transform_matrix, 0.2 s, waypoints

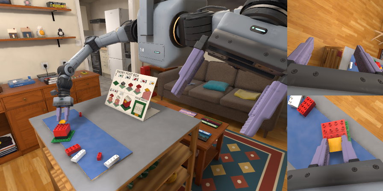R 513 -243 104, 25 52 -81, 90 -43 0, 31. L 325 531 451, 59 -3 -80, 38 -87 32, 94. Base. Camera 508 658 551, -46 -80 -38, -86 51 -2
right matrix: 0.347 0.904 0.252 0.513 0.736 -0.428 0.524 -0.243 0.581 0.003 -0.814 0.104; gripper: 0.031
left matrix: 0.707 0.384 0.594 0.325 0.497 -0.867 -0.031 0.531 0.503 0.317 -0.804 0.451; gripper: 0.094
base: 0.000 0.000 0.000

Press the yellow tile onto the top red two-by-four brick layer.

right matrix: 0.346 0.903 0.253 0.513 0.736 -0.429 0.524 -0.242 0.582 0.005 -0.813 0.094; gripper: 0.017
left matrix: 0.707 0.384 0.594 0.325 0.497 -0.867 -0.031 0.531 0.503 0.317 -0.804 0.452
